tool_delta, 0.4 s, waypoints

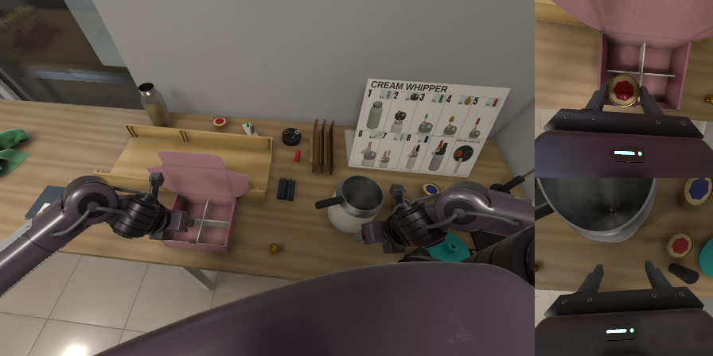R 280 614 219, -1 97 23, 100 1 1, 76. L -241 604 260, 4 94 34, 100 0 -10, 57. Base. Head -18 56. Camera 1569, 0 83 56, 100 0 0

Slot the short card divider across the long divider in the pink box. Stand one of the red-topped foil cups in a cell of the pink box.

R521635506500503497504 L500500500500500500498 B500500500
